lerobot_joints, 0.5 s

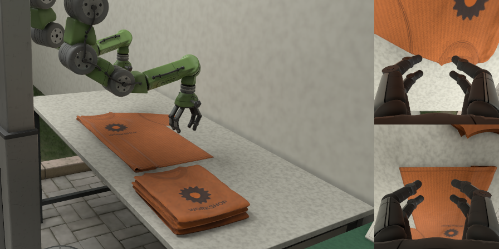R joints 5 -9 55 57 133 130 -46, 504 -236 150, -1 0 -100, -99 11 1, 58, tips 18 -37 146, 18 37 147, -18 37 147, -18 -37 147. L joints 17 17 37 44 42 -122 18, 572 353 150, -1 0 -100, -99 11 1, 58, tips 19 37 146, 18 -37 146, -18 -37 146, -18 37 147. Torso joints 839. Base. Camera -613 -1524 775, 62 71 -34, 77 -64 8
{"right_j1.pos": 5.4, "right_j2.pos": -9.4, "right_j3.pos": 55.4, "right_j4.pos": 57.2, "right_j5.pos": 133.4, "right_j6.pos": 129.8, "right_j7.pos": -46.1, "right_grip.pos": 46, "right_thumb_x.pos": 18.3, "right_thumb_y.pos": -37.0, "right_thumb_z.pos": 146.4, "right_index_x.pos": 18.4, "right_index_y.pos": 37.3, "right_index_z.pos": 146.6, "right_middle_x.pos": -18.4, "right_middle_y.pos": 37.0, "right_middle_z.pos": 146.7, "right_ring_x.pos": -18.4, "right_ring_y.pos": -37.2, "right_ring_z.pos": 146.7, "left_j1.pos": 17.5, "left_j2.pos": 17.3, "left_j3.pos": 36.8, "left_j4.pos": 44.1, "left_j5.pos": 41.9, "left_j6.pos": -121.9, "left_j7.pos": 18.2, "left_grip.pos": 46, "left_thumb_x.pos": 18.6, "left_thumb_y.pos": 37.1, "left_thumb_z.pos": 146.4, "left_index_x.pos": 18.4, "left_index_y.pos": -37.0, "left_index_z.pos": 146.5, "left_middle_x.pos": -18.4, "left_middle_y.pos": -37.5, "left_middle_z.pos": 146.3, "left_ring_x.pos": -18.4, "left_ring_y.pos": 37.2, "left_ring_z.pos": 146.6, "t1.pos": 839.1, "forward.pos": 0.0, "left.pos": 0.0, "turn_left.pos": 0.0}

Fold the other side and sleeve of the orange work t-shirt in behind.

{"right_j1.pos": 5.3, "right_j2.pos": 2.8, "right_j3.pos": 50.0, "right_j4.pos": 49.4, "right_j5.pos": 134.8, "right_j6.pos": 127.5, "right_j7.pos": -44.6, "right_grip.pos": 46, "right_thumb_x.pos": 18.2, "right_thumb_y.pos": -37.4, "right_thumb_z.pos": 146.8, "right_index_x.pos": 18.4, "right_index_y.pos": 37.5, "right_index_z.pos": 146.6, "right_middle_x.pos": -18.4, "right_middle_y.pos": 37.1, "right_middle_z.pos": 146.9, "right_ring_x.pos": -18.4, "right_ring_y.pos": -37.3, "right_ring_z.pos": 147.0, "left_j1.pos": 15.3, "left_j2.pos": 31.0, "left_j3.pos": 28.4, "left_j4.pos": 35.0, "left_j5.pos": 38.4, "left_j6.pos": -115.6, "left_j7.pos": 16.7, "left_grip.pos": 46, "left_thumb_x.pos": 18.6, "left_thumb_y.pos": 37.0, "left_thumb_z.pos": 146.4, "left_index_x.pos": 18.4, "left_index_y.pos": -37.0, "left_index_z.pos": 147.2, "left_middle_x.pos": -18.4, "left_middle_y.pos": -37.6, "left_middle_z.pos": 146.4, "left_ring_x.pos": -18.4, "left_ring_y.pos": 37.5, "left_ring_z.pos": 146.7, "t1.pos": 839.1, "forward.pos": 0.0, "left.pos": 0.0, "turn_left.pos": 0.0}
